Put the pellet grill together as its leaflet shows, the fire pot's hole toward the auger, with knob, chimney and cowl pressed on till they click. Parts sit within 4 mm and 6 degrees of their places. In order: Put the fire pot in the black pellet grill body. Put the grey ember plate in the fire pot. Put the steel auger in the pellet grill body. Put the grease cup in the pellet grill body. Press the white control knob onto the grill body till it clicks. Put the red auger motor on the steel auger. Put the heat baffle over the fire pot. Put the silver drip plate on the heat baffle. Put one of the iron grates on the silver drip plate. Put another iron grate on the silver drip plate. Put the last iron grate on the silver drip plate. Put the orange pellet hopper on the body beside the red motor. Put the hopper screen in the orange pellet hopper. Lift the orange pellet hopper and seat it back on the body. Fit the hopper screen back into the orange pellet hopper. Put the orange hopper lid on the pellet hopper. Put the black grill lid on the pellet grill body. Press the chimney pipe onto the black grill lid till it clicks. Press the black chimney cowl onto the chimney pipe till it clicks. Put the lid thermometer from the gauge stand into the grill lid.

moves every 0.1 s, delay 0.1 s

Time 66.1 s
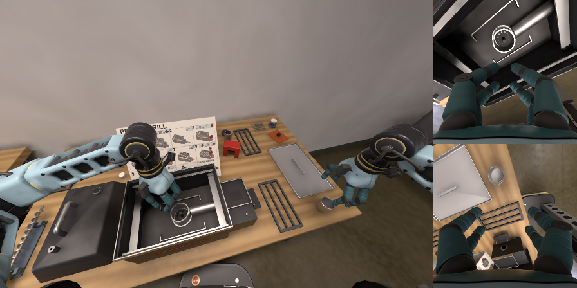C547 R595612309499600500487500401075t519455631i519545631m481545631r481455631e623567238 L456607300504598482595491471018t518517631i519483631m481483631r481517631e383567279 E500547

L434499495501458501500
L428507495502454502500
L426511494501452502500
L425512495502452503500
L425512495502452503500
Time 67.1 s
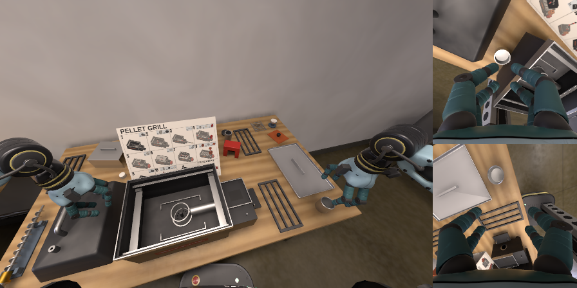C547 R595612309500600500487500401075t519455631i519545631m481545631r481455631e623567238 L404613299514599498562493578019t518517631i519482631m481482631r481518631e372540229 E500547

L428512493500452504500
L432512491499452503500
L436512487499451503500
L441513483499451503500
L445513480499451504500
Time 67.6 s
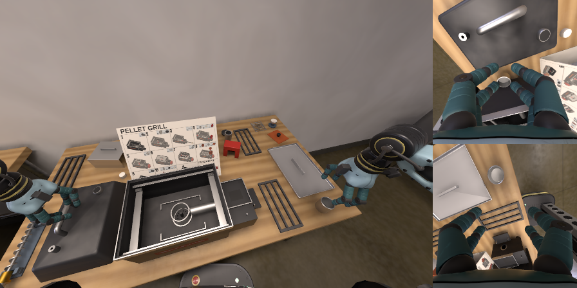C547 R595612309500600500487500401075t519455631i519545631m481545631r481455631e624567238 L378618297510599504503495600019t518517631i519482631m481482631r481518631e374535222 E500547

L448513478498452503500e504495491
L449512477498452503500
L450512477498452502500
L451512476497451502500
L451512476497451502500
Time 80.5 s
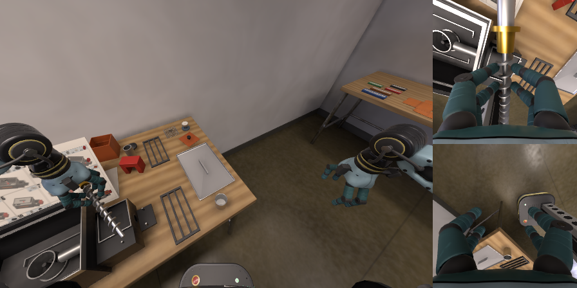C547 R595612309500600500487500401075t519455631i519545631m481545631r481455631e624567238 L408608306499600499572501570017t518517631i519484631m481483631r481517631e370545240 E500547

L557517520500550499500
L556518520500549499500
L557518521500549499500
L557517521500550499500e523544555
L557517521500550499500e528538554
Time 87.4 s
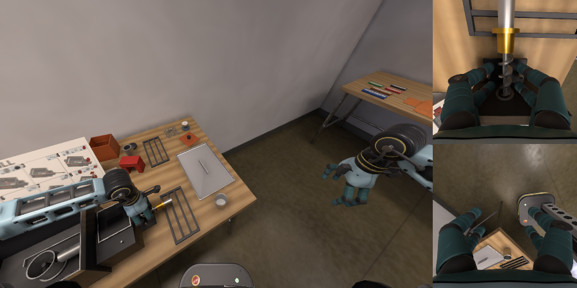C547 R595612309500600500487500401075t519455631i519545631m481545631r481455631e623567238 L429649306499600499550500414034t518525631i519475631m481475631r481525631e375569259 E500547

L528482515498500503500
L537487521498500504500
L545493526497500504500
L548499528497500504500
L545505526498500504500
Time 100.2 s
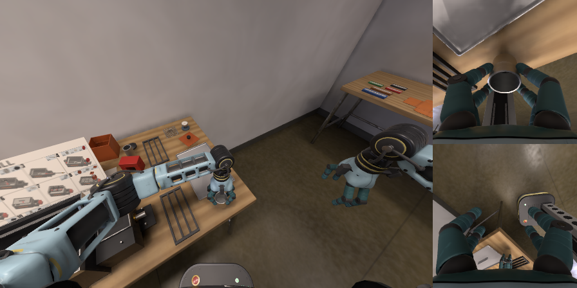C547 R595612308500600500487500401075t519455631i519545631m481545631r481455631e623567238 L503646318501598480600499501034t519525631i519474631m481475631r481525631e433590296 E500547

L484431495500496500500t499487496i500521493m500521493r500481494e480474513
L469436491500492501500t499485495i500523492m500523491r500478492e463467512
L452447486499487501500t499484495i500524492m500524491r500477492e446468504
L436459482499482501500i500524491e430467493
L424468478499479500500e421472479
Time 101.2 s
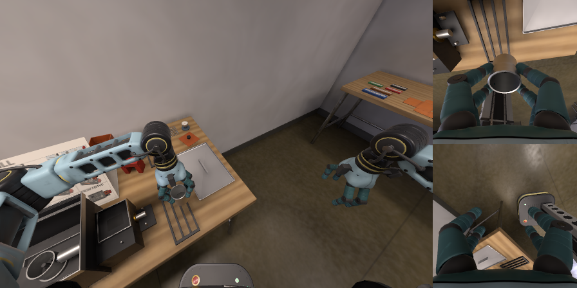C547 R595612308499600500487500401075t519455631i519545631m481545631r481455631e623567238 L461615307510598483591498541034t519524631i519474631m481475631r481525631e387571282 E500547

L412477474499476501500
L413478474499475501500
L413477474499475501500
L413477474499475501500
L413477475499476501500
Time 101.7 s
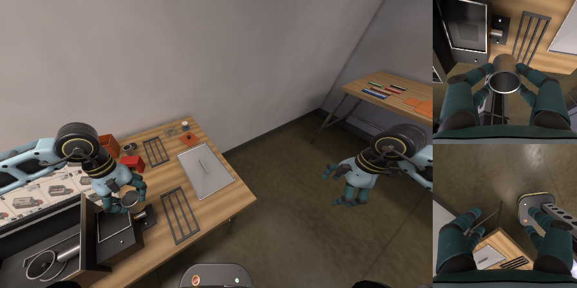C547 R595612309500600500487500401075t519455631i519545631m481545631r481455631e623567238 L428607299515598486573498568034t519524631i519474631m481475631r481525631e370552248 E500547

L413477473499476501500e507455414
L414479471499475501500
L415482467499474500500
L417486462499473500500
L419489456500473501500
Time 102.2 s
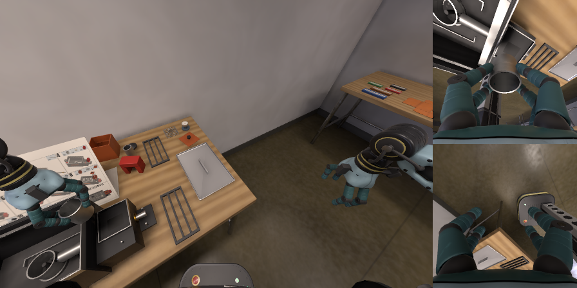C547 R595612309500600500487500401075t519455631i519545631m481545631r481455631e623567238 L396600289519598491548499588034t519524631i519474631m481475631r481525631e375537219 E500547

L421492452500472501500
L421494449500472501500e527488457
L422495447500471501500e523493467
L422495446499471501500e519496474
L422496446499471501500e513498483
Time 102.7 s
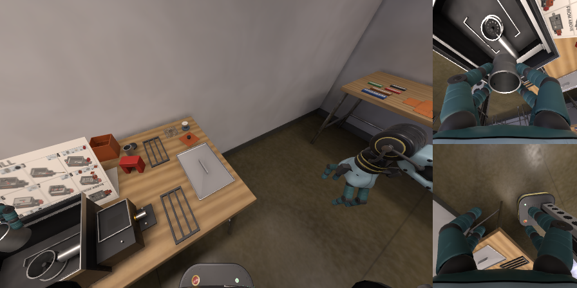C547 R595612309500600500487500401075t519455631i519545631m481545631r481455631e624567239 L367597272521598498513499599034t519524631i519474631m481475631r481525631e384532203 E500547

L423496446499472501500
L423496446499472501500
L423496446499472501500
L423496447499471501500
L426500449499472502500
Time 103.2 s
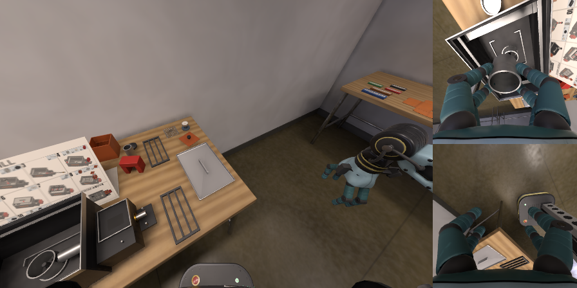C547 R595612309500600500487500401075t519455631i519545631m481545631r481455631e624567239 L338596253521598506477499597034t519524631i519474631m481475631r481525631e385533202 E500547

L432507452499474502500t499485496i501524492m501524491r501478492
L443521460499479502500i501524492m501524491r501478492
L457538469499484502500i501524492m501524491r501477492
L472555480499489502500i501524491m501524491r501477492
L486568490i501524491m501524491r501477492
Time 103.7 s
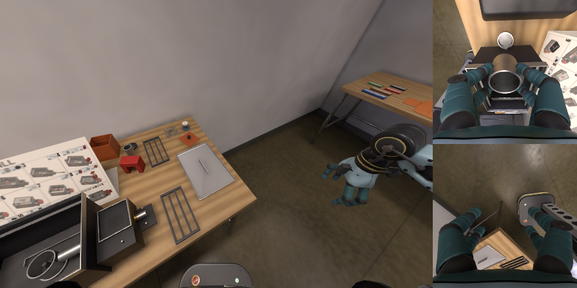C547 R595612309500600500487500401075t519455631i519545631m481545631r481455631e624567239 L317605240519598511451500587034t519524631i519475631m481475631r481525631e378539210 E500547

L498572498i501524491m501524491r501477492
L507571504i501524491m501524491r501477492
L512562507i501524491m501524491r501477492
L513552507i501524491m501524491r501477492
L511538507i501524491m501524491r501477491
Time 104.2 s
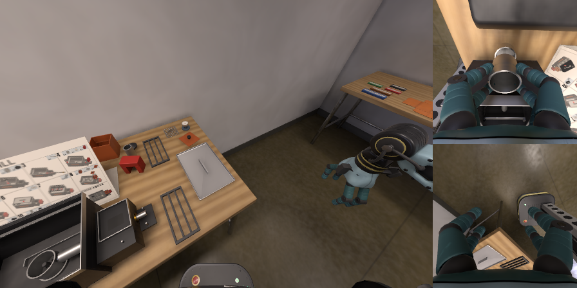C547 R595612309500600500487500401075t519455631i519545631m481545631r481455631e624567239 L318628240518598511449500586034t519524631i519475631m481475631r481525631e376547212 E500547

L508526504i501524491m501524491r501477491
L504515502i501524491m501524491r501477492
L502507500i501524491m501524491r501478492
Li502524491m502524491r502478492
Li502524491m502524491r502478492
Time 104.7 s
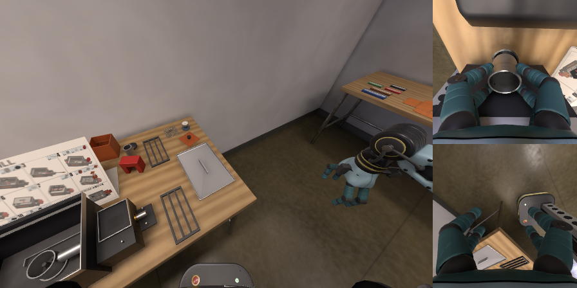C547 R595612309500600500487500401075t519455631i519545631m481545631r481455631e624567239 L320637242517598511449500586034t519524631i519475631m481475631r481525631e375550213 E500547

Li502524491m502524491r502478492
Li502524491m502524491r502478492
Li502524491m502524491r502478492
Li502524491m502524491r502478492
Li502524491m502524491r502478492
Li502524491m502524491r502478492
Li502524491m502524491r502478492
Li502524491m502524491r502478492
Li502524491m502524491r502478492
L502499500i502524491m502524491r502478492
Li502524491m502524491r502478492
Li502524491m502524491r502478492
Li502524491m502524491r502478492
Li502524491m502524491r502478492
Li502524491m502524491r502478492
Li502524491m502524491r502478492
Li502524491m502524491r502478492
L501500500499500502500i502524491m502524491r502478492
L501501501498500503500i502524491m502524491r502478492
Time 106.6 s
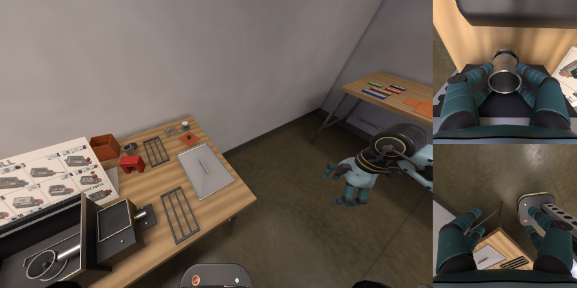C547 R595612309500600500487500401075t519455631i519545631m481545631r481455631e624567239 L320637242517598511449500586034t519524631i519475631m481475631r481525631e376550213 E500547

L501503501498500503500i502524491m502524491r502478492
L501505500i502524491m502524491r502478492
L501506500i502524491m502524491r502478492e500505499
L500506500i502524491m502524491r502478492
L500506500i502524491m502524491r502478492
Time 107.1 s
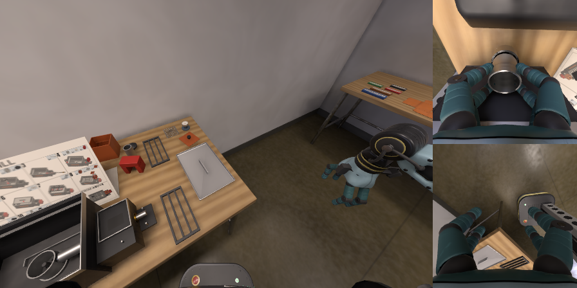C547 R595612309500600500487500401075t519455631i519545631m481545631r481455631e624567239 L320639242514599509449500586034t519524631i519475631m481475631r481525631e376549213 E500547

L500506500i502524491m502524491r502478492
L501507499i502524491m502524491r502477492
L501507500i502524491m502524491r502477492
L501507500i502524491m502524491r502478492
L501506499i502524491m502524491r502478492
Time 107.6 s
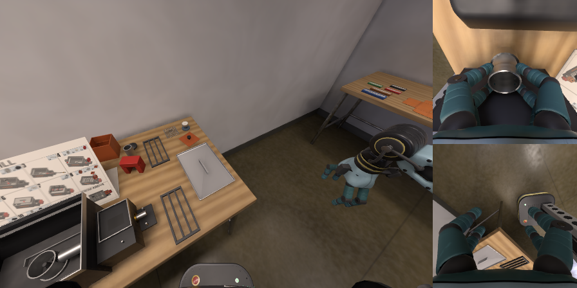C547 R595612309500600500487500401075t519455631i519545631m481545631r481455631e624567239 L320642242514599509449500586034t519524631i519475631m481475631r481524631e375552214 E500547

L501506499i502524491m502524491r502478492
L500506499i502524491m502524491r502477492
L500507499i502524491m502524491r502477492
L500507500i502524491m502524491r502478492
L501507500i502524491m502524491r502478492
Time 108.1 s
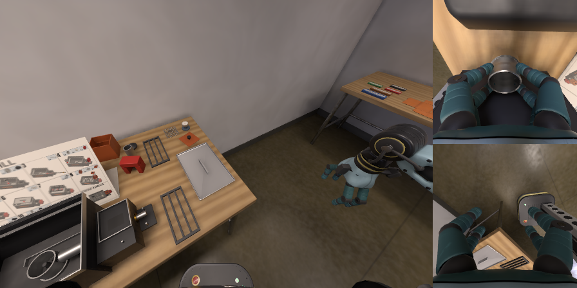C547 R595612309500600500487500401075t519455631i519545631m481545631r481455631e624567239 L320645242514599509449500586034t519524631i519475631m481475631r481524631e375553215 E500547

L501506500i502524491m502524491r502477492
L501504500i502524491m502524491r502477492
Li502524491m503524491r503478492
Li503524491m503524491r503478492
Li503524491m503524491r503477492
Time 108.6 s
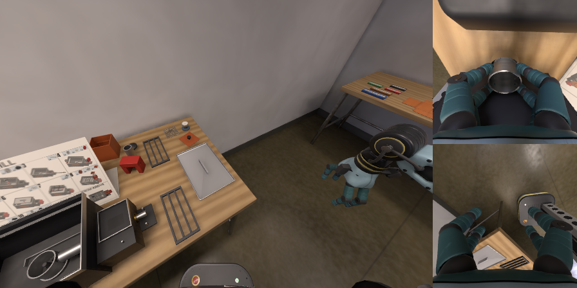C547 R595612309500600500487500401075t519455631i519545631m481545631r481455631e623567239 L320647242514599509449500586034t519524631i519475631m481475631r481524631e374554215 E500547

L500500500i503524491m503524491r503477491
L500500499i503524491m503524491r503477492
Li503524491m503524491r503477492
Li503524491m503524491r503478492
Li503524491m503524491r503477492
Li503524491m503524491r503477492
Lt499490497i502516495m502516495r502485495
Lt500498499i500504499m500504499r500496499
Lt500502500i500498500m500498500r500501500
Lt500503500i500497500m500497500r500503500
Lt500506500i500494500m500493500r500506500
Lt500508500i500492500m500492500r500508500
Li500494500r500507500
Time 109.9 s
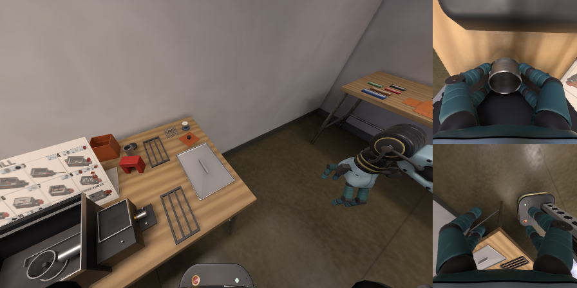C547 R595612309500600500487500401075t519455631i519545631m481545631r481455631e624567239 L320647242514599509449500586047t519531631i519469631m481469631r481531631e375554215 E500547

Lt499503500i500497500m500497500r500504500
Lr500501500
L501498500
L501495500
L501487499
L500478499
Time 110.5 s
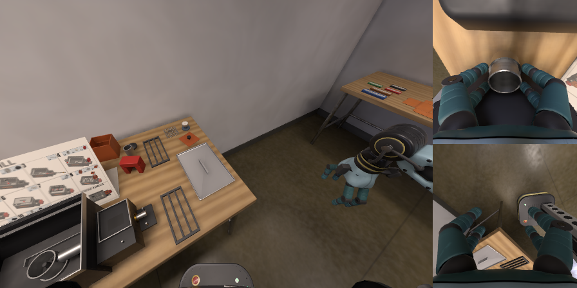C547 R595612309500600500487500401075t519455631i519545631m481545631r481455631e624567239 L320646242514599509449500586052t518534631i519466631m481466631r481534631e375553215 E500547

L499466499
L497457498
L494450495
L490445492500500500500
L489440492
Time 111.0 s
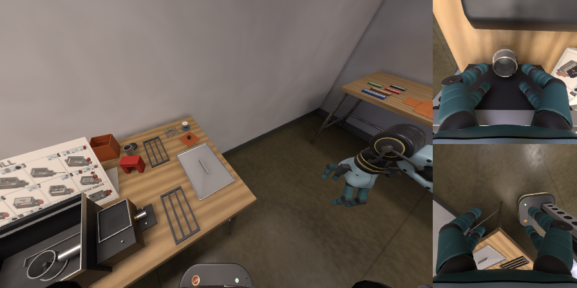C547 R595612309500600500487500401075t519455631i519545631m481545631r481455631e624567239 L318630241514599509449500586052t518534631i519466631m481466631r481534631e377546211 E500547

L492437497e505482494
L502438509
L514445525
L528457544
L538470558
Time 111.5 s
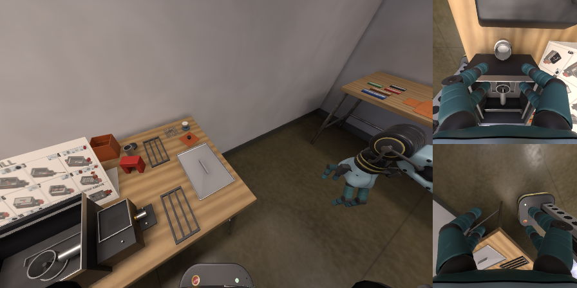C547 R595612309500600500487500401075t519455631i519545631m481545631r481455631e624567239 L320609245514599508449500586052t518534631i519466631m481466631r481534631e379538208 E500547

L545482568
L546491569e498493507
L541497561
L533500548
L522502532
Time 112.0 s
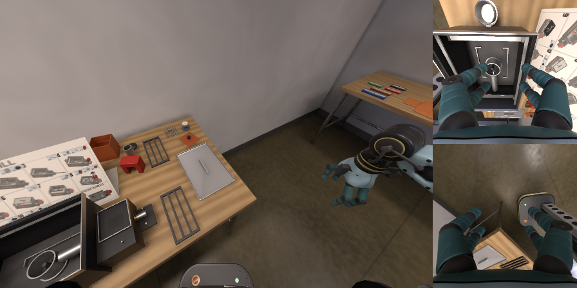C547 R595612309500600500487500401075t519455631i519545631m481545631r481455631e624567238 L335605269514599508449500586052t518534631i519466631m481466631r481534631e379534210 E500547

L513503518
L507502508
hold
hold
hold
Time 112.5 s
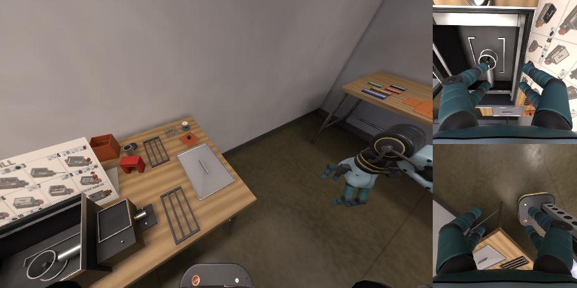C547 R595612309500600500487500401075t519455631i519545631m481545631r481455631e624567239 L338606273514599509449500586052t518534631i519466631m481466631r481534631e379534212 E500547

hold
B500501500
B499506500
B498515501
B496526501
B495536501
B494545501
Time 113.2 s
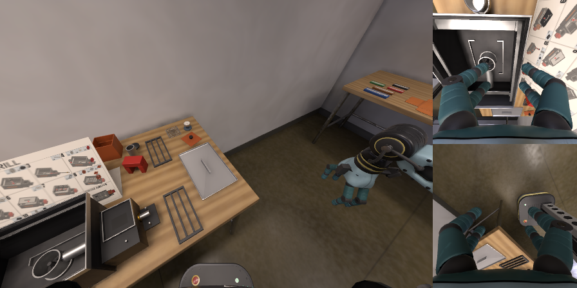C547 R595613309499600500487500401075t519455631i519545631m481545631r481455631e622567238 L338605273514599509449500586052t518534631i519466631m481466631r481534631e377534211 E500547

B493552502
B492558502
B491562502
B491565503
B491566503
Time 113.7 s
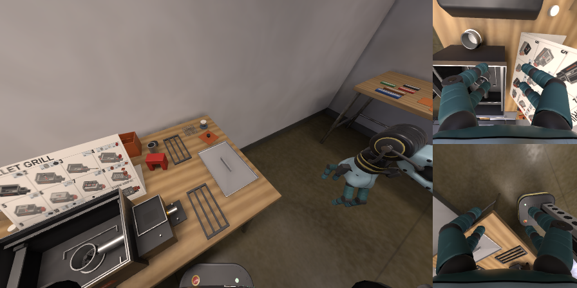C547 R595612309500600500487500401075t519455631i519545631m481545631r481455631e620567238 L338605273514599509449500586052t518534631i519466631m481466631r481534631e375534211 E500547

B491566502
L500500500 B491564502
B492560502
B493555502
B493548502
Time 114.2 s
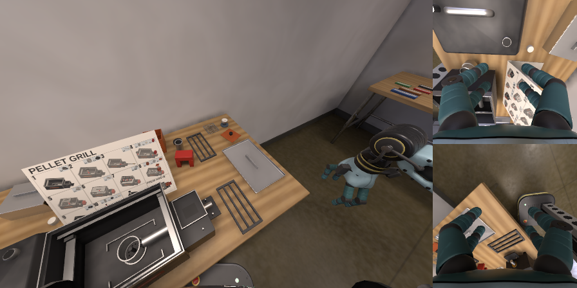C547 R596612309500600500487500401075t519455631i519545631m481545631r481455631e622567238 L338606273515599509449500586052t518534631i519466631m481466631r481534631e377534211 E500547

B494540502
B496531501
B497522501
B498512500
hold
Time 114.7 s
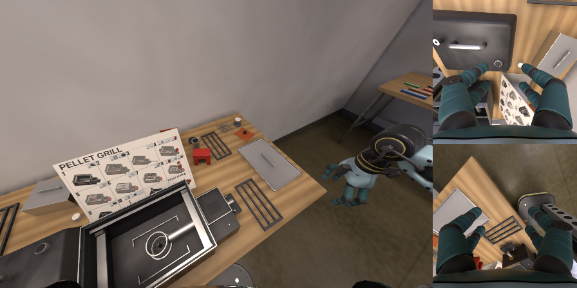C547 R596612309500600500487500401075t519455631i519545631m481545631r481455631e624567238 L339606273515599509449500586052t518534631i519466631m481466631r481534631e379534211 E500547

hold
hold
hold
hold
L500502501500499500500t500499500i500501500m500501500r500499500
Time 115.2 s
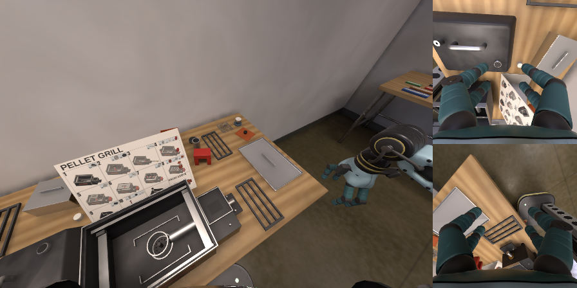C547 R595612309500600500487500401075t519455631i519545631m481545631r481455631e623567238 L338605273514599509449500586052t518534631i519466631m481466631r481534631e378534211 E500547

L503505504500498501500t500495499i500508499m500508499r500492499
L508514512499495502500t500497500i500503500m500503500r500497500
L512526521498492502500t500494500i500509499m500509499r500491499
L518541532497487503500t500500501i500499501m500499501r500501501
L523553542497483504500
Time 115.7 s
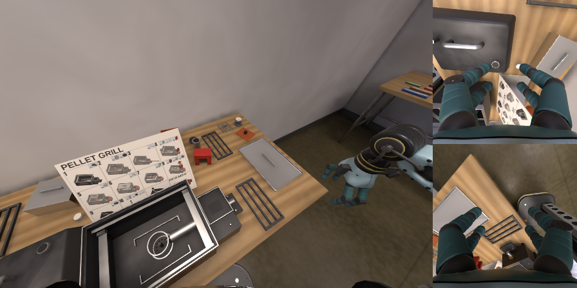C547 R595612309500600500487500401075t519455631i519545631m481545631r481455631e623567239 L340609276513599508446500584043t518530630i519471630m481471631r481529630e378534213 E500547

L527561550496480505500
L529566554496479506500m500498500
L530567555495478506500r500501500
L530566553495479505500
L527559548496481505500
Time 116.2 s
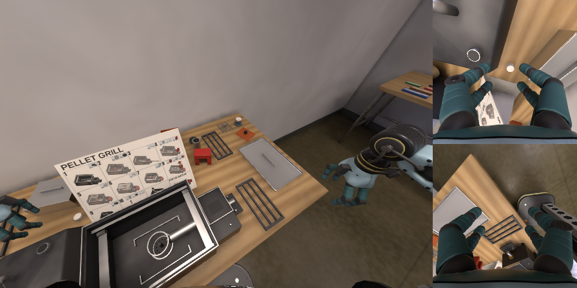C547 R595612309500600500487500401075t519455631i519545631m481545631r481455631e624567238 L350634296505600504425501566045t518531631i519469631m481469631r481531631e371544233 E500547

L523549540497484504500
L516534528498488503500
L510521517
hold
L503504503
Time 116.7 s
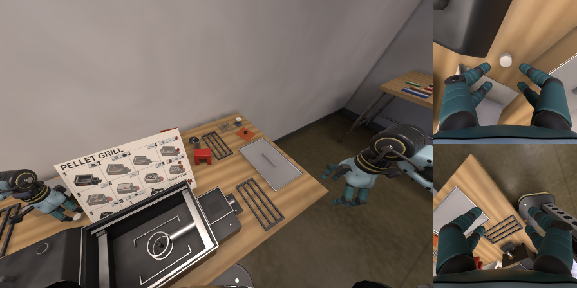C547 R595612309500600500487500401075t519455631i519545631m481545631r481455631e624567238 L357649308501600500415501552045t518531631i519469631m481469631r481531631e370554245 E500547

hold
L501500500
hold
hold
L500502499t500497499i500504499m500504499r500496499
L500505500t500493499i500511498m500511498r500489498
